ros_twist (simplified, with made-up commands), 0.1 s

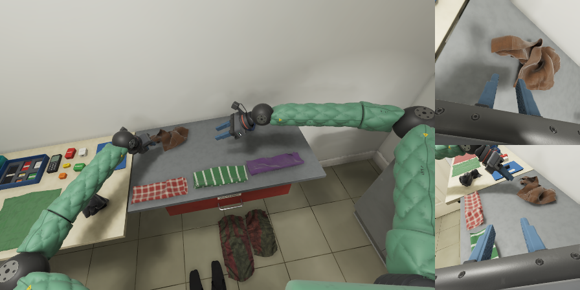R 807 3 945, 29 82 -49, 94 -34 0, 45. L 951 326 831, 50 -31 -81, 5 -92 39, 31. Base. Camera 145 148 1645, 64 -13 -75, -28 -96 -7

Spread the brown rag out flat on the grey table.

right_twist: {linear: {x: 0.000, y: 0.000, z: 0.000}, angular: {x: 0.00, y: 0.00, z: 0.00}}
right_gripper: {position: 0.045}
left_twist: {linear: {x: 0.023, y: -0.031, z: -0.027}, angular: {x: -0.38, y: 0.29, z: -0.10}}
left_gripper: {position: 0.033}
cmd_vel: {linear: {x: 0.000, y: 0.000}, angular: {z: 0.00}}
